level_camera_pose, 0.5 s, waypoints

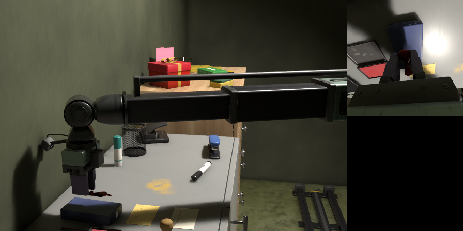R -214 409 926, 0 100 0, 25 0 97, 24. Base. Camera 1286, 0 25 97, 100 0 0
R447602481500600500525500597024 B500500500

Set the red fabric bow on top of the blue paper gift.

R447604481500600500525500597023
